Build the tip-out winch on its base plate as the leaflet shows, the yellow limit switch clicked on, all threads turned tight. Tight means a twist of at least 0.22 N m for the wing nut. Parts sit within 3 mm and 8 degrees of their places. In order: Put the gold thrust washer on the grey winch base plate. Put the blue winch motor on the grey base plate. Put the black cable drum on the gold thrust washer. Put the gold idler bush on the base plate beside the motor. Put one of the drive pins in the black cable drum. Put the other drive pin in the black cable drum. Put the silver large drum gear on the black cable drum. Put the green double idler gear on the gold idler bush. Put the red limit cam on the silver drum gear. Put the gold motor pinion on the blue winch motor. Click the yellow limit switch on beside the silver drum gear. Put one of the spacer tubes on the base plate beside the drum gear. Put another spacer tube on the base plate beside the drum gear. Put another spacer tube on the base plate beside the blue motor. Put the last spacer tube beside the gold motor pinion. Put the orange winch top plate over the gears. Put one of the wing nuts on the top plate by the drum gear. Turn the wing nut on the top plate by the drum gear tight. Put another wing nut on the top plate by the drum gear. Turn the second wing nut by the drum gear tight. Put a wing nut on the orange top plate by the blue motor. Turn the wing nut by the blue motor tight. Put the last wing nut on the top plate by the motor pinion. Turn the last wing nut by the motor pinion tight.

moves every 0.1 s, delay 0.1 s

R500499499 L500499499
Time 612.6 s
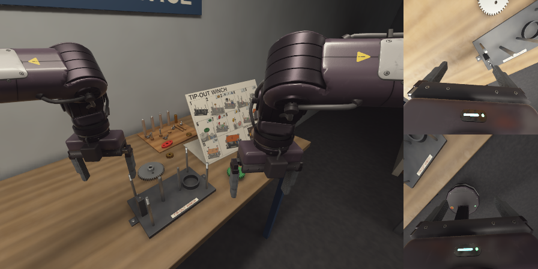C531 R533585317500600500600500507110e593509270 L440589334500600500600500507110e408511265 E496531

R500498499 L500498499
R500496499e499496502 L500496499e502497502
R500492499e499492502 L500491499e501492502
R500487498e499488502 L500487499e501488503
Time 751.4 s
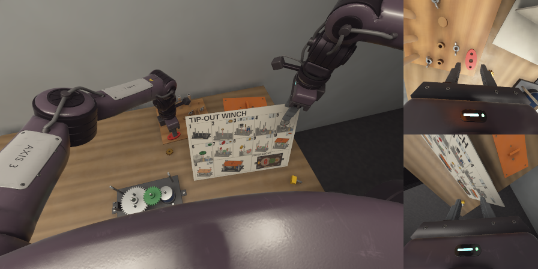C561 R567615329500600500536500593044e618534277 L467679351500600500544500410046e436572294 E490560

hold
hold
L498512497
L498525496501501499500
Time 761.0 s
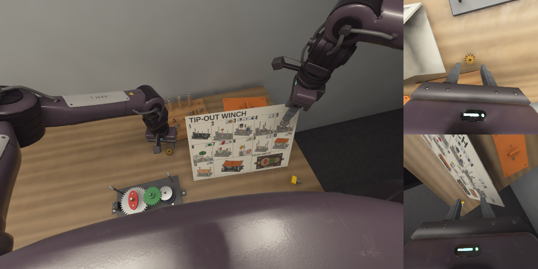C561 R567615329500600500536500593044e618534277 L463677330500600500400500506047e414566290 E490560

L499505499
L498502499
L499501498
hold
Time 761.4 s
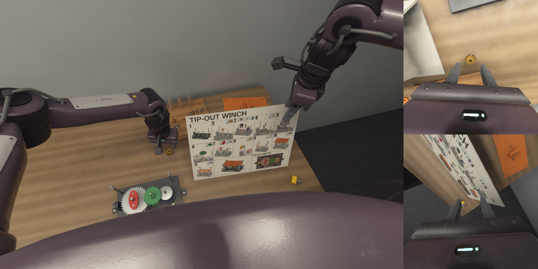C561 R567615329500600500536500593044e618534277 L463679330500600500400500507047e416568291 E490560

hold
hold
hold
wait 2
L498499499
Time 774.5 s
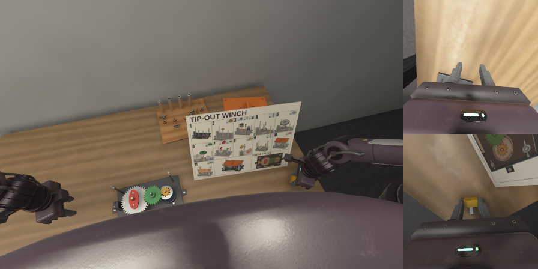C561 R598691297500600500537500593031e625559265 L387668269500600500453500588041e369554212 E490560

R479465495501501500500
R465460493500502500500
R455462493
R448467494500502500500
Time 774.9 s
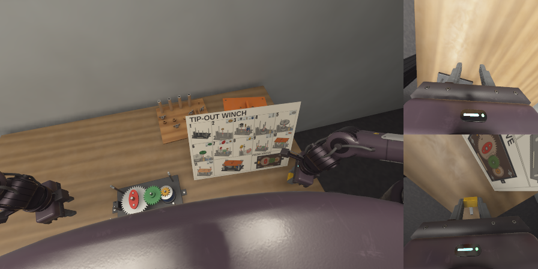C560 R586675296500600500539500592031e628555259 L387668269500600500453500588041e369554212 E490560

R444472495500502500500
R443475495499502500500
R443478496499502500500e478510550
R442480497500502500500e468509558
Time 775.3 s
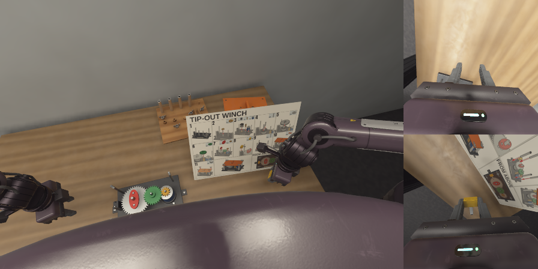C561 R562663294500600500541500591031e625557268 L387668269500600500453500588041e369554212 E490560

R441482499500502500500
R440484500500502500500
R439485502500503500500e443502557
R439486503e433486554
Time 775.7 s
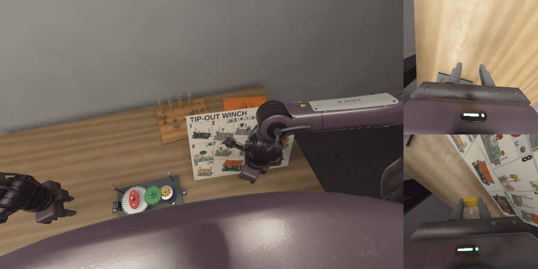C561 R539656294500600500543500590031e608562293 L387668269500600500453500588041e370554212 E490560

R440487505500502500500e429477545
R441489506500502500500e433482532
R440491507500502501500e433483521
R440492509500502501500e437485514
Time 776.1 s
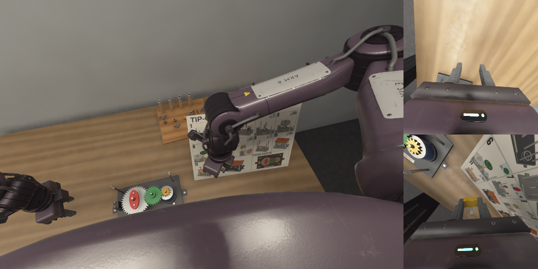C561 R510651297501600500547500588031e579555313 L388668269500600500453500588041e370554211 E490560

R442494511500502501500e442494506
R443496512500502501500e446503501
R450500512500502501500e453505498
R460505510500502501500e461505496
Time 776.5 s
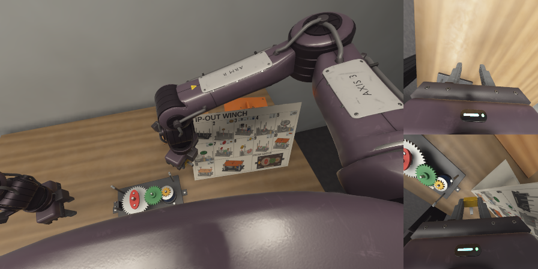C561 R484649303500600500550500587031e553552317 L388669269500600500453500588041e370554212 E490560

R474507507e474506496
R486508504
R495506501
hold
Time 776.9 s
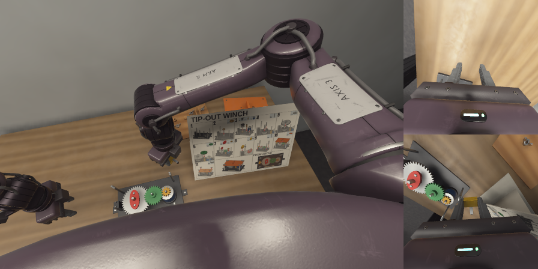C561 R474652306500600500551500586031e541554315 L388668269500600500453500588041e371554211 E490560

hold
hold
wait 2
R502499499
hold
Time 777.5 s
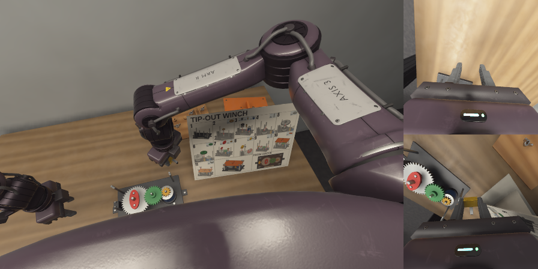C561 R473652306500600500551500586031e540554315 L388668269500600500453500588041e371554211 E490560

hold
hold
hold
B500499506
B500497517
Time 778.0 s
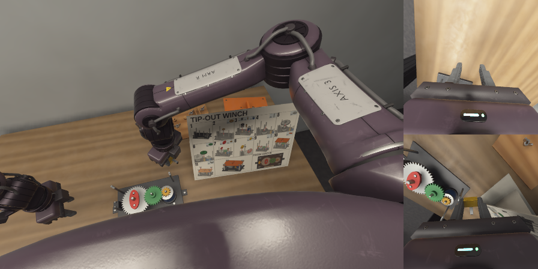C561 R473652306500600500551500586031e541554315 L388668269500600500453500588041e370554211 E490560

B500494529
R502499499 B499492539
B499490549
B500489558
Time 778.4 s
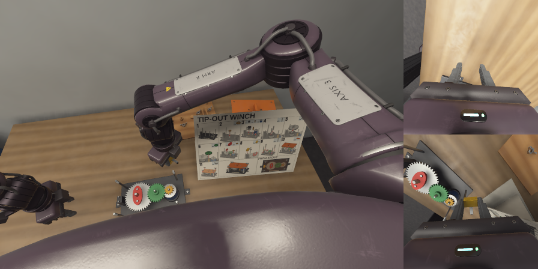C561 R473652306500600500551500586031e541554315 L388668268500600500453500588041e371554211 E490560

B500487565
B500486571
B500486575
B500485577
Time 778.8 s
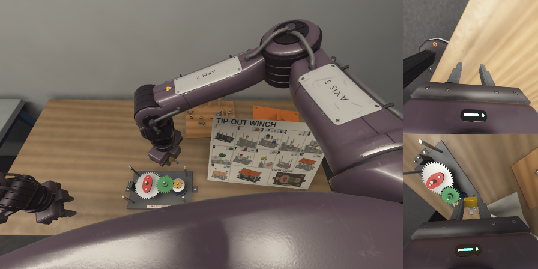C561 R473652306500600500551500586031e541554315 L388668269500600500453500588041e371554211 E490560

B499485576
B500485575
B500486571
B500487566
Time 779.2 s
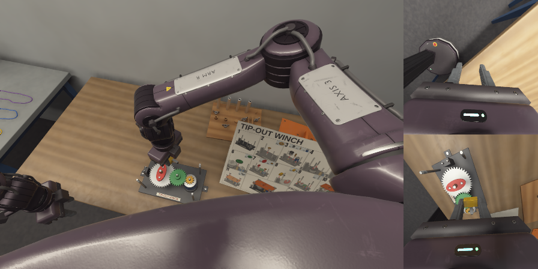C561 R473652306500600500551500586031e541554316 L388668269500600500453500588041e371554211 E490560

B500489558
B500491550
B499493540
B499494530
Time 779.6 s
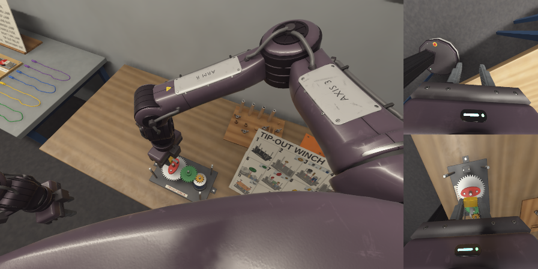C561 R473652306500600500551500586031e539554316 L388668269500600500453500588041e371554209 E490560

B500496518
hold
hold
hold
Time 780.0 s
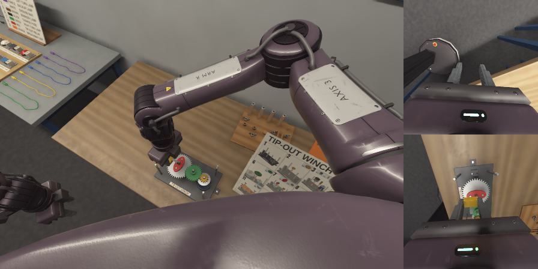C560 R473652306500600500551500586031e541554316 L388668269500600500453500588041e370554212 E490560

hold
hold
hold
hold
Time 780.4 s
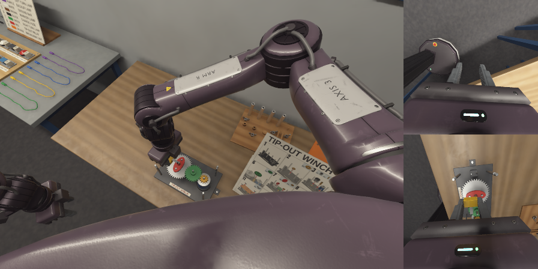C561 R473652306500600500551500586031e541554315 L388668269500600500453500588041e371554211 E490560

hold
R500500501
R492505509
R484511517500499500500
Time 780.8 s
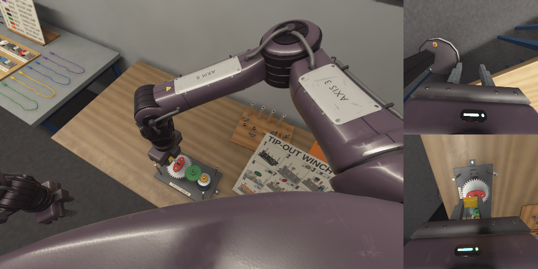C561 R473652306500600500551500586031e541554315 L388668269500600500453500588041e370554211 E490560

R479520522
R480528522500499500500
R488527513
R497520504
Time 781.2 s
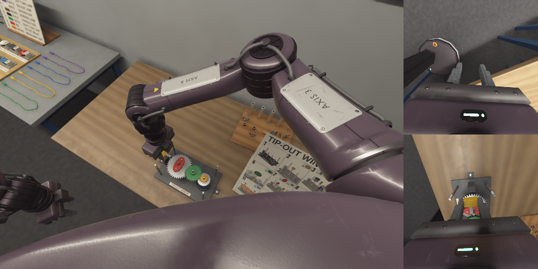C561 R464661315500600499550501587031e531559312 L388668269500600500453500588041e371554211 E490560

R502512500
R503506499
hold
hold
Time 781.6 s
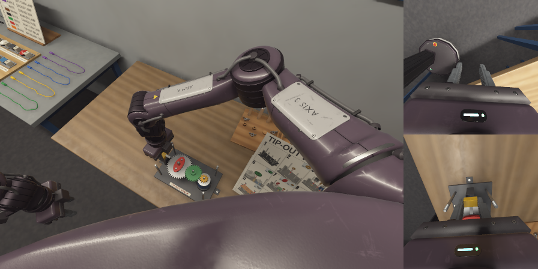C561 R464668316500600500550500587031e529563311 L388668269500600500453500588041e371554211 E490560

hold
R501500499
hold
hold
